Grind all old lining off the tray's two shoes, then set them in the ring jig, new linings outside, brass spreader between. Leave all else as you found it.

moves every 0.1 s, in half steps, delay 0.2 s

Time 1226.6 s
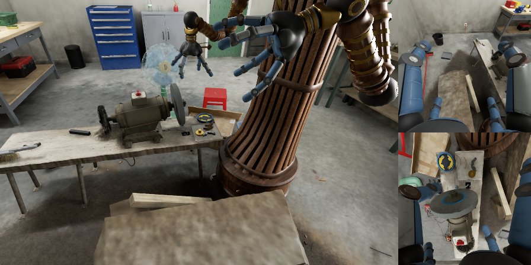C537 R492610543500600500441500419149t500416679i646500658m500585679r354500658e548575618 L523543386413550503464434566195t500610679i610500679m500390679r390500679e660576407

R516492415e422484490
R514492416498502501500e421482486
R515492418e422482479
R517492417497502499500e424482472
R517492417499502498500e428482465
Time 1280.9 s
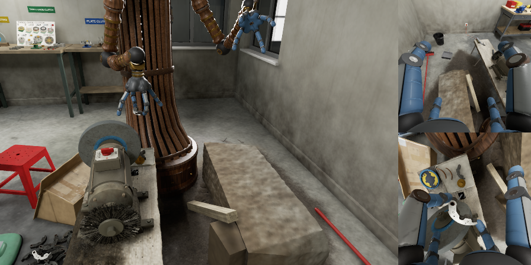C526 R428630567496600502546503411087t500447678i629500671m500554678r384500677e372575648 L570529586497550413434434465195t500610679i610500679m500390679r390500679e550562723

R551576476503560507500
R549574471501554508500
R539568462500546506500
R527556453499528503500
R514542448500512500500
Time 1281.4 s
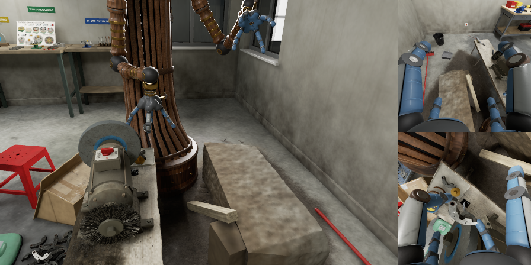C526 R440649561491599507497507400087t500447678i629500671m500554678r384500677e388579637 L570529586497550413434434465195t500610679i610500679m500390679r390500679e550562723

R507534446
R502530448
R493518464
R484506480
R489502493
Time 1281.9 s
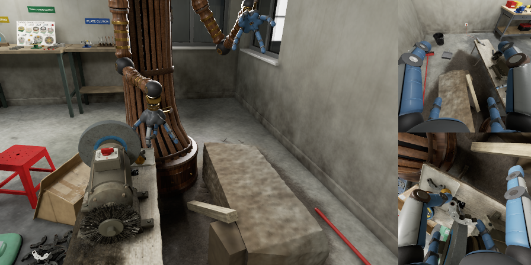C526 R442659547491599509488508401087t500447678i629500671m500554678r384500677e396580628 L570529586497550413434434465195t500610679i610500679m500390679r390500679e550562723

R497502499
hold
hold
hold
hold
R504502500
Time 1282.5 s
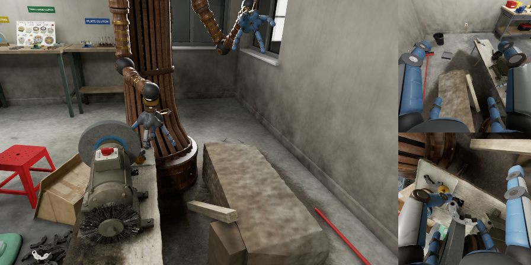C526 R440660545492599508488507401087t500447678i629500671m500554678r384500677e395580629 L570529586497550413434434465195t500610679i610500679m500390679r390500679e550562723

hold
R504502499
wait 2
R500500500
R497500499
R497502499
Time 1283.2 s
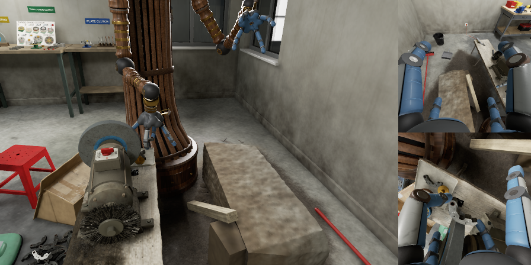C526 R440660545492599508488507401087t500447678i629500671m500554678r384500677e395580628 L570529586497550413434434465195t500610679i610500679m500390679r390500679e550562723

R497502499502500499500
R497502499
hold
hold
R502500499
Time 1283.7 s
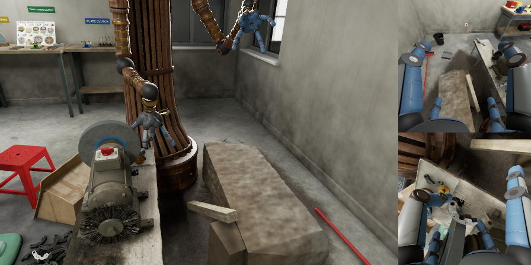C526 R439660545492599509488508401087t500447678i629500671m500554678r384500677e395580628 L570529586497550413434434465195t500610679i610500679m500390679r390500679e550562723

Rt500529489m501458483
hold
hold
R500502500
R497502499
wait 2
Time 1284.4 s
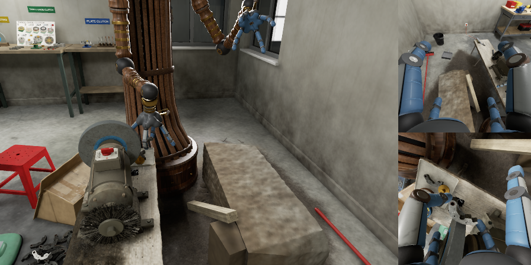C526 R439660545492599509488508401087t500447678i629500671m501554678r384500677e395580629 L570529586497550413434434465195t500610679i610500679m500390679r390500679e550562723

hold
hold
hold
R499500498
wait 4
Rm498458483
hold
hold
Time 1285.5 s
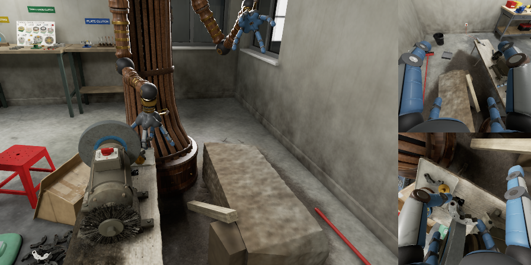C526 R438660545492599509488508401087t500447678i629500671m501554678r384500677e395580629 L570529586497550413434434465195t500610679i610500679m500390679r390500679e550562723

R500502500
R497502499
hold
hold
Rm501458483
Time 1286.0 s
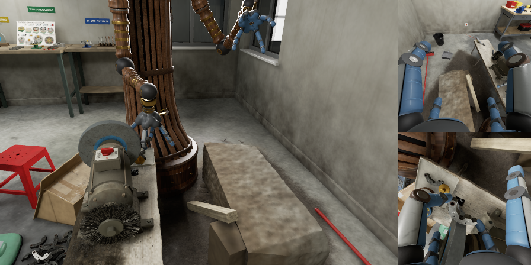C526 R438660545492599509488508401087t500447678i629500671m499554678r384500677e395580629 L570529586497550413434434465195t500610679i610500679m500390679r390500679e550562723

hold
hold
hold
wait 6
R499502498
hold
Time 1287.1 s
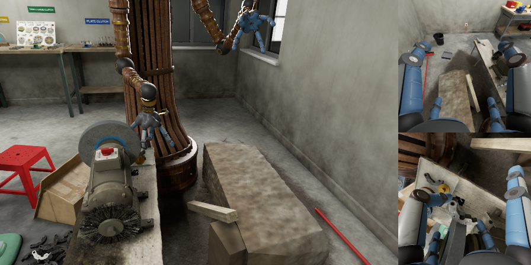C526 R438660545492599509488508401087t500447678i629500671m500554678r384500677e395580629 L570529586497550413434434465195t500610679i610500679m500390679r390500679e550562723

R500500500
hold
hold
R502502499
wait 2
R514500503
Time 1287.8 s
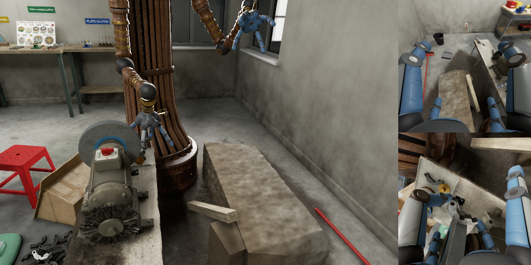C526 R437660545492599509488508401087t500447678i629500671m500554678r384500677e395580629 L570529586497550413434434465195t500610679i610500679m500390679r390500679e550562723

R522500507
R517502504
R507502502
hold
hold
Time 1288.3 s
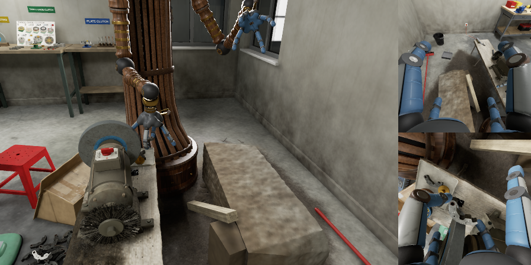C526 R440660545492599509488508401087t500447678i629500671m500554678r384500677e395580628 L570529586497550413434434465195t500610679i610500679m500390679r390500679e550562723

R497502499
R492500497
R490500497
R493500498499502503500
hold
R499502498500500500500
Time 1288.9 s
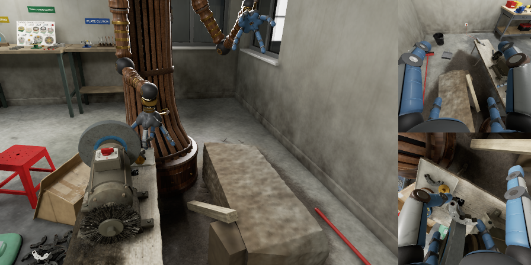C526 R438659545492599509488508401087t500447678i629500671m500554678r384500677e395580629 L570529586497550413434434465195t500610679i610500679m500390679r390500679e550562723

hold
hold
hold
R500500500
R499500498
R499502498
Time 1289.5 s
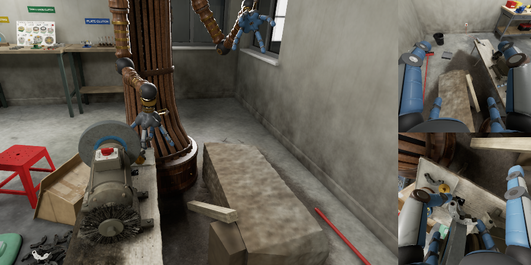C526 R438659545492599509488508401087t500447678i629500671m500554678r384500677e395580629 L570529586497550413434434465195t500610679i610500679m500390679r390500679e550562723

hold
hold
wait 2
R500500500
hold
hold
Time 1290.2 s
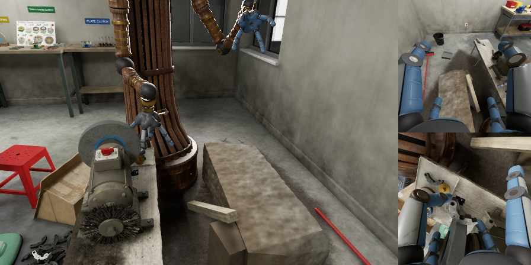C526 R437659545492599509488508401087t500447678i629500671m500554678r384500677e395580629 L570529586497550413434434465195t500610679i610500679m500390679r390500679e550562723

hold
R502502499
hold
hold
R499500498
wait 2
R500502500
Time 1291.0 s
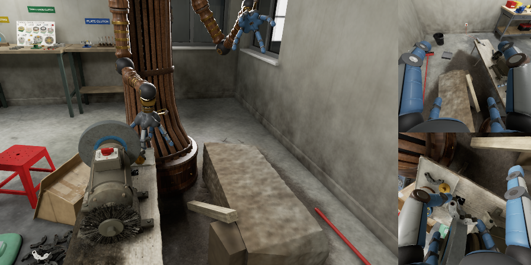C526 R437659545492599509488508401087t500447678i629500671m501554678r384500677e395580629 L570529586497550413434434465195t500610679i610500679m500390679r390500679e550562723

Rm497458484
hold
hold
R499502498
hold
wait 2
